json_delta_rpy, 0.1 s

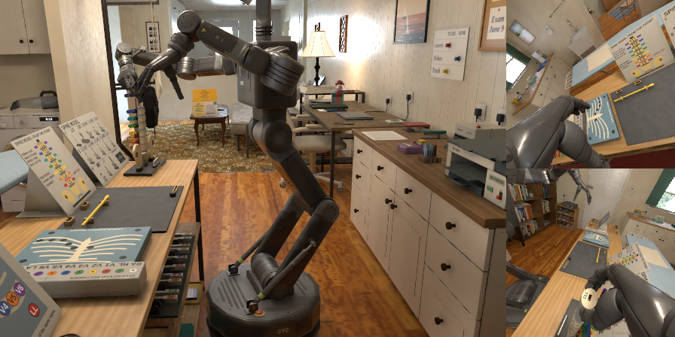R 462 -358 1123, -36 14 -92, 35 94 1, 32, tips 15 23 124, 24 69 125, 6 71 125, -10 43 56, -22 42 51. L 417 346 1170, -1 4 -100, -100 0 1, 96, tips 15 12 123, 21 -106 124, 4 -106 125, -13 -107 122, -28 -104 102. Base. Camera 512 1616 1297, -27 -92 -27, -96 29 -2

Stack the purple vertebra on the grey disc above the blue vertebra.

{"right": {"position": {"x": 0.0, "y": -1.0, "z": -0.7}, "grip": 0.18}}
